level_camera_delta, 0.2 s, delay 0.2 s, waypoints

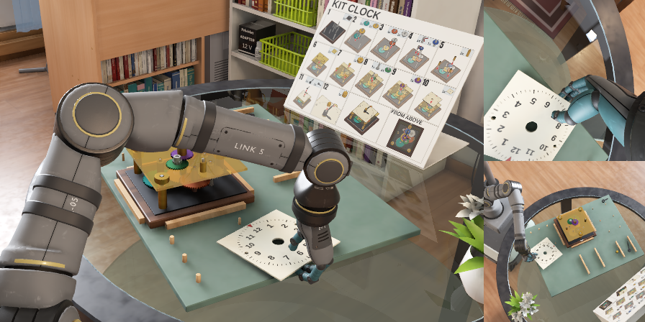R 110 615 783, -36 74 57, 40 67 -62, 25, tips 13 22 105, 20 60 106, 5 60 106. Base. Camera 649, 1 49 87, 100 -3 0

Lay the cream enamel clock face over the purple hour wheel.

R494495506507500505485t500500500i499491498m500494498 B500500500
